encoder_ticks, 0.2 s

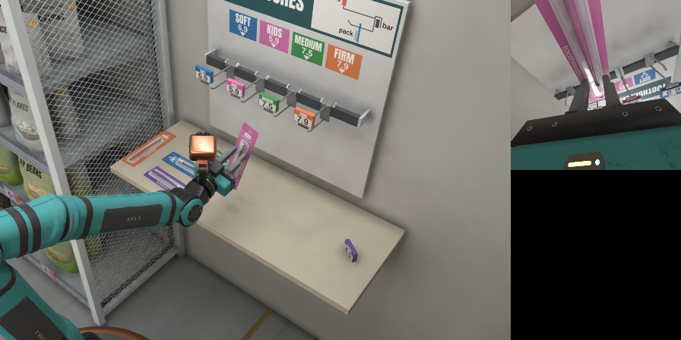R joints -12 -18 139 -7 -41 18, 616 138 215, 94 29 17, -32 93 21, 25. Camera -11 -777 1111, 46 60 -65, 82 -58 4
1910,1841,3629,1965,1584,2258,25

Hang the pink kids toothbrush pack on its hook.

1880,1866,3630,1942,1446,2179,22
